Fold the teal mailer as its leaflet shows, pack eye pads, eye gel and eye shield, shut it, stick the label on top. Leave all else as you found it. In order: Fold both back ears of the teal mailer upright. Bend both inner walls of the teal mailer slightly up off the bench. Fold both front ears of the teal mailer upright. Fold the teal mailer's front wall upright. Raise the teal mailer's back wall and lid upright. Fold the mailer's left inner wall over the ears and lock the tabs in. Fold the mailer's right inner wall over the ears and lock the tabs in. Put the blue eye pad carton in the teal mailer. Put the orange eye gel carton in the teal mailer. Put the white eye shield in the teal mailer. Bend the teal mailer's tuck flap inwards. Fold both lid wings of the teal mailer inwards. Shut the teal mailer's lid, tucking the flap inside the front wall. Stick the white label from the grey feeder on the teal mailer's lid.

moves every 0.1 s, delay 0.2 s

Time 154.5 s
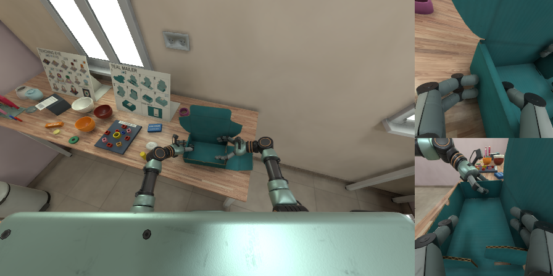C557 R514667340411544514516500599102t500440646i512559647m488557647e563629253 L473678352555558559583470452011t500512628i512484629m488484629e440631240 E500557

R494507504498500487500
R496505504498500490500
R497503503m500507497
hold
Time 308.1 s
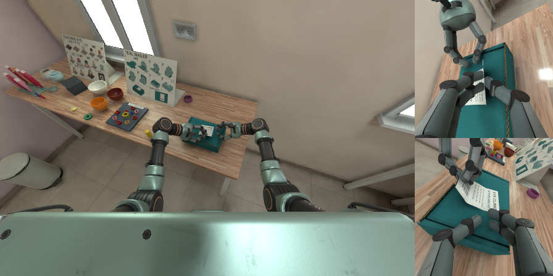C557 R515663365421554529509464593010t500487644i512515646m488515647e560624270 L494658356576561524474561425000t500507645i512493646m488495646e448626264 E500557

hold
Rt500481506
Rt500481506
Rt500480506 L501500500
hold
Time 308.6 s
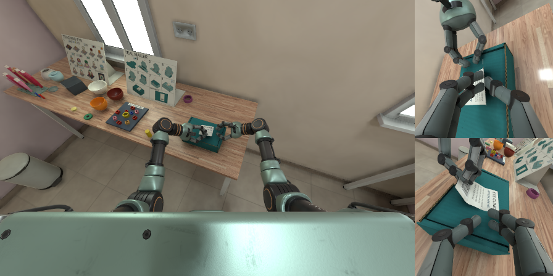C557 R515663365421554529509464593011t500486644i512515646m488515647e561624270 L494658356576561524475561425000t500507645i512493646m488495646e448626263 E500557

hold
hold
L501498501502500500500
Rt500480505 L500495502504500499500
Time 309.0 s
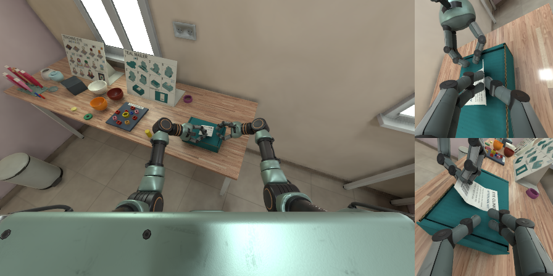C557 R515663365421554529509464593012t500486645i512515646m488515647e561624270 L494658356576561524475561425000t500507645i512493646m488495646e448626263 E500557

L500494502505500498500
L500494503506500498500
L500493503507500499500
L500493503507500499500
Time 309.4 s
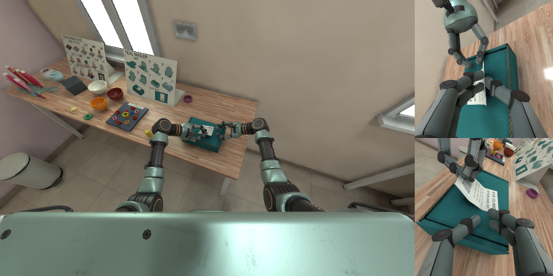C557 R515663365421554529509464593012t500486645i512515646m488515647e561624270 L494656357577558528476567429000t500507645i512493646m488495646e448627261 E500557

L501493503508500498500
L500493503508500498500
L500496502505500499500
L500499502502500499500
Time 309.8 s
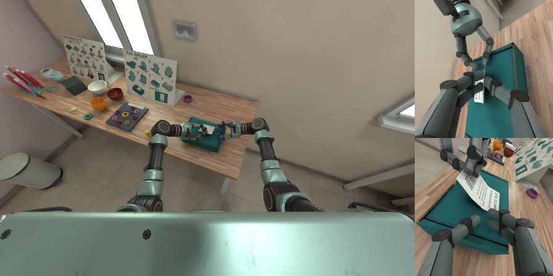C557 R515663365421554529509464593012t500485645i512515646m488515647e561624270 L494653358578552535478575437000t500507645i512494646m488495646e448627259 E500557

hold
Rt500481504
hold
L501500503500502500500
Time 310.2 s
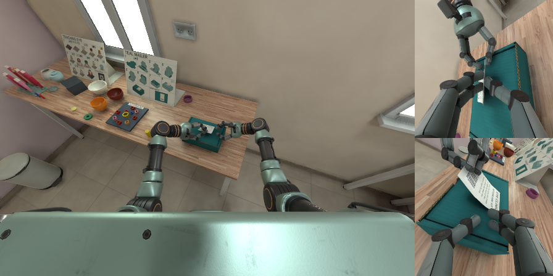C557 R515663365421554529509464593012t500485645i512515646m488515647e560624270 L494652358578551536478576439000t500507645i512494646m488495646e447627258 E500557

Rt500481505 L503499505500503500500
R502511497 L503499507500504500500
R502506497 L503501506500504500500
R501500497 L501503503
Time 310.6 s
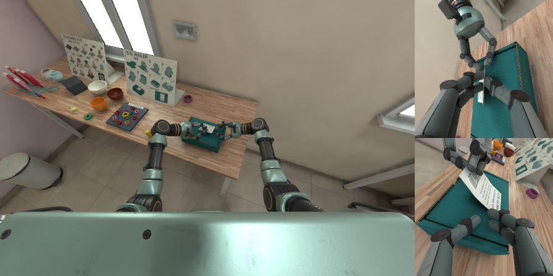C557 R515663365421554529509464593013t500485644i512515646m488515647e560624269 L495652359580551533476576440000t500507645i512494646m488495646e447627261 E500557

R500495497 L501504499
R496490499500500499500t500485504 L500506496
R489487504500501499500t500492502 L499508495
R481488510t500502500 L498509496499500501500
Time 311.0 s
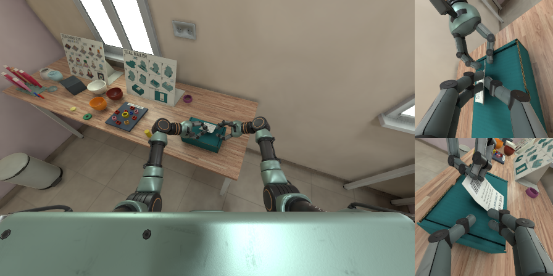C557 R515660364422556529509465593027t500471649i512515646m488515647e560624267 L495654359580551531475576440000t500507645i512494646m488495646e447626261 E500557

R477494513t500512497 L498510497498500501500
R476500511t500514497 L499510498497500501500
R475501509t500513496 L501511498495500501500t500491496i500510495m500509496
R479502505t500510497 L504510497
